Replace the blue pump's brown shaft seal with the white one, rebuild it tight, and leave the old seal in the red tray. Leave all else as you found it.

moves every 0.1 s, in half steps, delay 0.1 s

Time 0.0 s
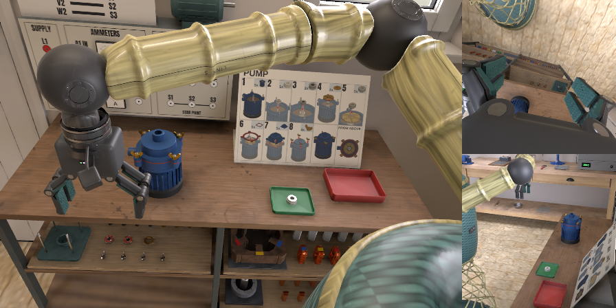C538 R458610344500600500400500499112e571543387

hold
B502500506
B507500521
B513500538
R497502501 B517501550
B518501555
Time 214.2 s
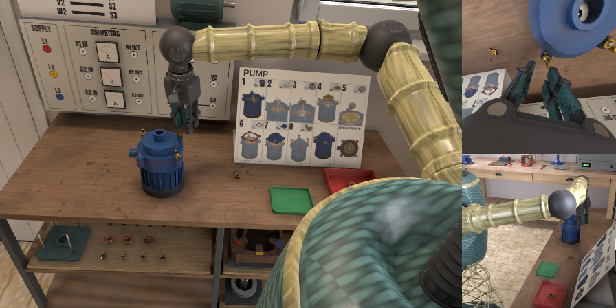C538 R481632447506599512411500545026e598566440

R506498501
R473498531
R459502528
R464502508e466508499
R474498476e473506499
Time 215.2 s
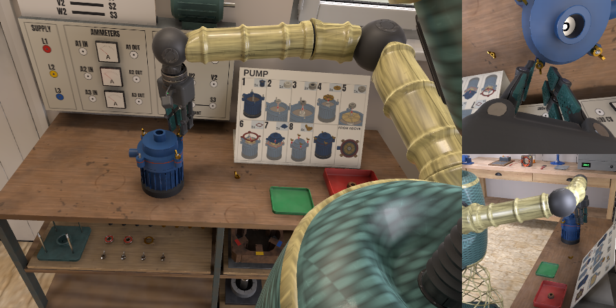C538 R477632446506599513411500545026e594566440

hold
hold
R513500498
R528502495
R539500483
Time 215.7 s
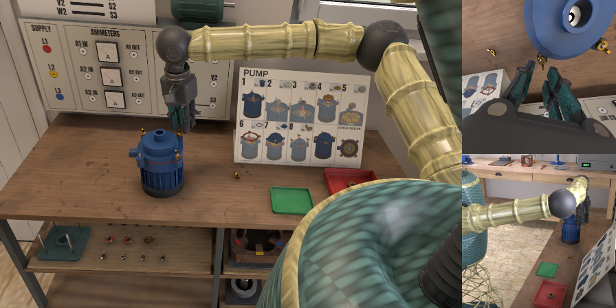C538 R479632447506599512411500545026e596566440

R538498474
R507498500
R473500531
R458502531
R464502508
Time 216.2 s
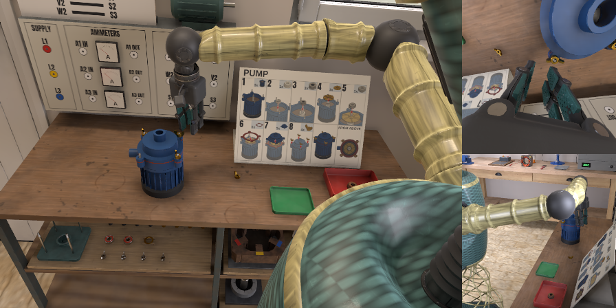C538 R483632448506599512411499545026e600566440

R475498474
R481498455
R493500486
R511500524e512510504
R529500524
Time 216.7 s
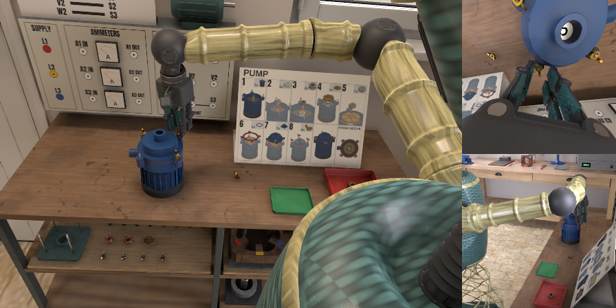C538 R476632444506599513411500545026e593565440

R536502499
R537498477
R535498473
R504498499
R473498531
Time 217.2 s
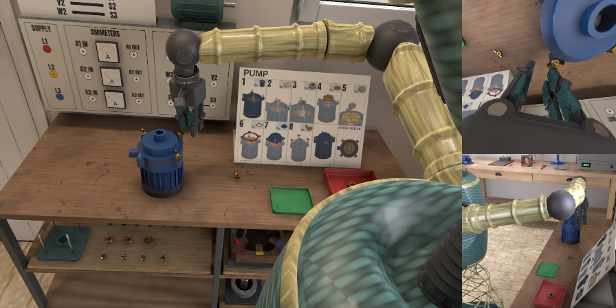C538 R485632445506599513411499545026e602566440

R459502528
R466502507
R475498474
R481498458
R493500486
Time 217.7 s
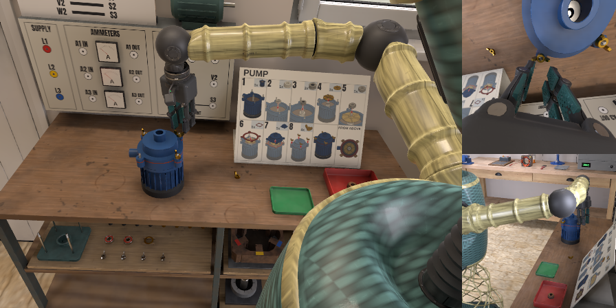C538 R478632447506599512411500545026e594566440

R510500522e512510504
R529500524
R536502499
R537498477
R535498473
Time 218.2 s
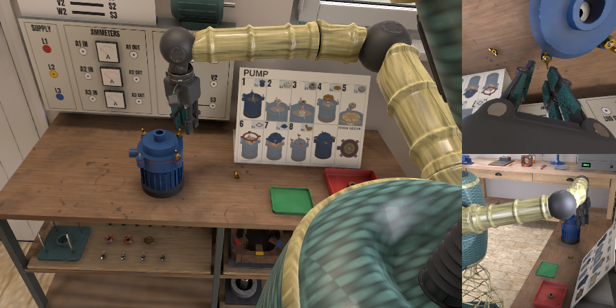C538 R481633447506599512411500545026e598566440

R506498501
R474500533
R457502529
R464502508
R475498474
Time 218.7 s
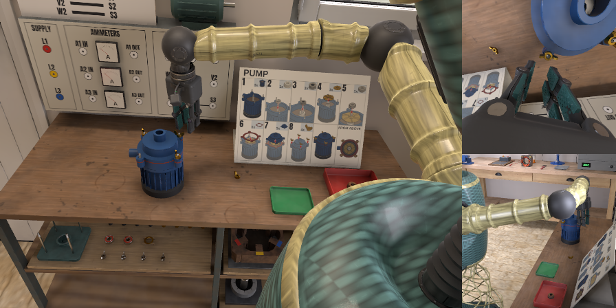C538 R480633449506599512411500545026e597566440

R479498456
R494498485
R513498523
R522502529e521512505
R517508510500500500474
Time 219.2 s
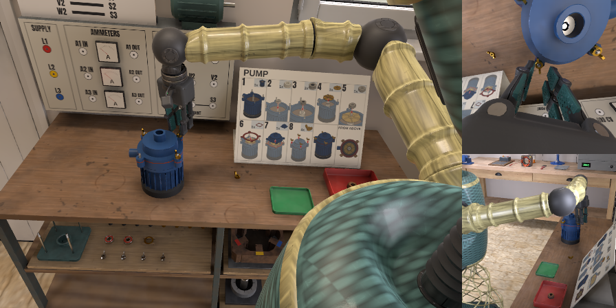C538 R478632446506599512411500545026e595566440

R505508497
hold
hold
hold
hold
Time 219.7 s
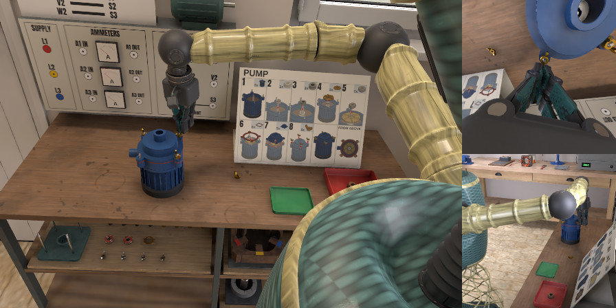C538 R480634448506599513411500545002e596567441

R501498497500504500500
R507498495500526500500
R510498490500550500500
R511498488500564500500
R511498485497568499500
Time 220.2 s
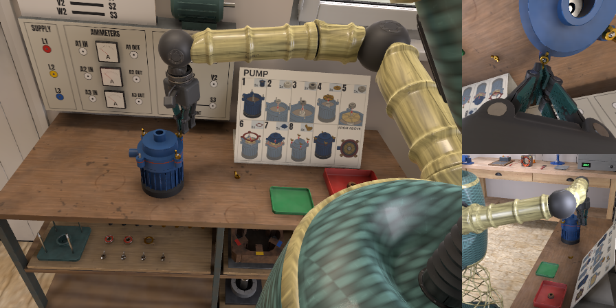C538 R481634447508599512421499561002e597566440

R510498486497566499500
R507498485500560500500
R505498487500548500500e500498500
R502498489500534500500e500500500
R502498492500518500500e500502500
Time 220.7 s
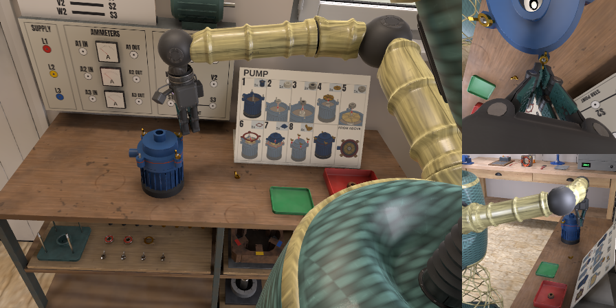C538 R483634444513599505466499594003e596564440

R501498494
hold
R499498496497500499500
hold
hold
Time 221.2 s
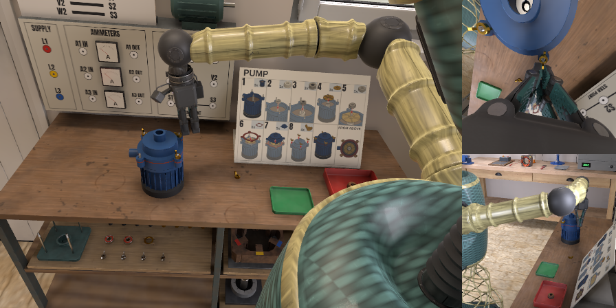C538 R484634444513599504473499596003e596564440

R500498493500512500500
R500498490500522500500
R500498490498522501500
R500498490497518499500
R500498490497512499500
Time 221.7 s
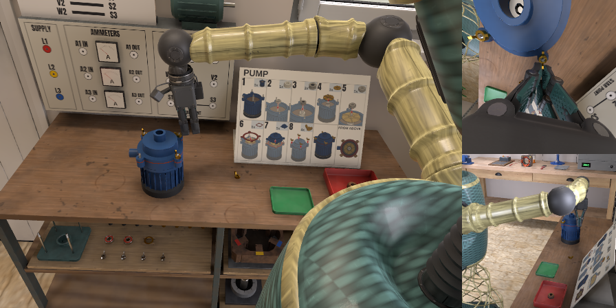C538 R484634443513599503485499599004e596563439

hold
R500498493
hold
R500498493500498500520
hold
